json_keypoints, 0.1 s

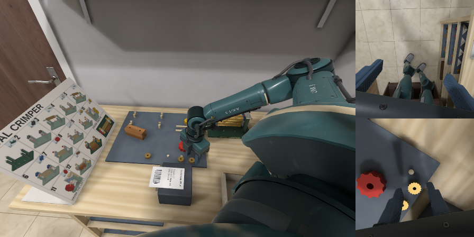R 339 -361 45, 0 -1 -100, -100 5 0, 42. L 360 329 298, 0 0 -100, 49 -87 0, 110. Base. Head -42 41. Camera 92 -56 587, 56 -51 -66, -67 -74 0
{"right": {"points": [338.8, -360.5, 165.0, 370.3, -362.7, 45.2, 308.5, -359.4, 44.9]}, "left": {"points": [359.4, 329.0, 418.4, 391.6, 272.2, 298.6, 328.1, 385.7, 298.3]}, "base": [0.0, 0.0, 0.000], "head": [-0.733, 0.715]}

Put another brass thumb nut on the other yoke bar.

{"right": {"points": [339.2, -361.2, 162.3, 370.6, -362.8, 42.4, 308.8, -359.4, 42.2]}, "base": [0.0, 0.1, 0.000]}
